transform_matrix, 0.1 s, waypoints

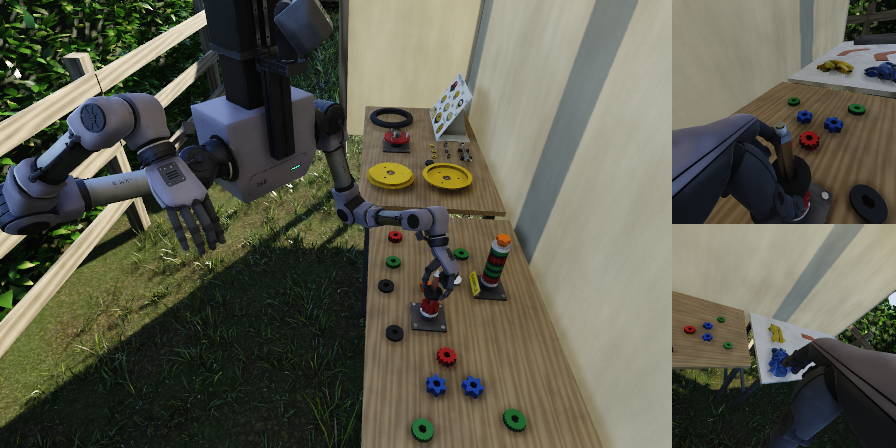R 288 -345 1393, 0 0 -100, 100 0 0, 96, tips 15 -12 123, 26 105 124, 5 106 125, -16 106 122, -40 102 103. L 514 224 949, -3 -45 -89, -100 -3 5, 33, tips 14 -13 124, 23 -78 125, 5 -45 63, -12 -43 56, -28 -40 51. Base. Camera 892 -581 1867, -56 56 -62, 71 71 0
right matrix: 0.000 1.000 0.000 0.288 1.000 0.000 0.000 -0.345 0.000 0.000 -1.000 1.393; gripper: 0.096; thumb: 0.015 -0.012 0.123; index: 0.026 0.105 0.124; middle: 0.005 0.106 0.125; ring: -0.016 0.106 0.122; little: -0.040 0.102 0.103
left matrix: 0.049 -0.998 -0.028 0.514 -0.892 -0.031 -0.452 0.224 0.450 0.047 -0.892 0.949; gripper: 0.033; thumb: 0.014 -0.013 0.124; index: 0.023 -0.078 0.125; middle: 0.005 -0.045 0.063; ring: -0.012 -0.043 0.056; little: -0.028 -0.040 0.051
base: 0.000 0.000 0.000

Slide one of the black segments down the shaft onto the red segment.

right matrix: 0.000 1.000 0.000 0.288 1.000 0.000 -0.001 -0.346 -0.001 0.000 -1.000 1.393
left matrix: 0.044 -0.999 -0.027 0.514 -0.893 -0.027 -0.450 0.224 0.449 0.044 -0.893 0.907; gripper: 0.018; thumb: 0.017 -0.033 0.121; index: 0.022 -0.060 0.122; ring: -0.012 -0.042 0.056; little: -0.027 -0.040 0.051
base: 0.000 0.001 0.001
